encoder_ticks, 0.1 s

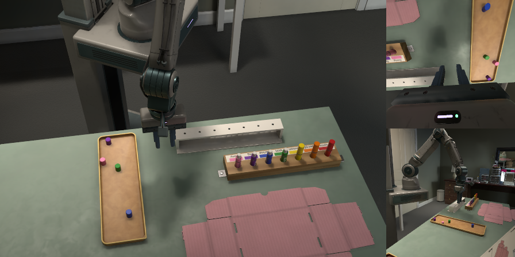R joints 35 36 -28 115 29 35 -23, 304 -383 123, 0 0 -100, -86 -50 -1, 28. Torso joints 557. Base. Camera 659 -1085 1091, -24 61 -76, 93 37 0
2447,2461,1728,3361,2383,2450,1782,28,557,0,0,2048

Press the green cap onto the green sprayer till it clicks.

2536,2457,1733,3371,2378,2442,1700,28,557,0,0,2048
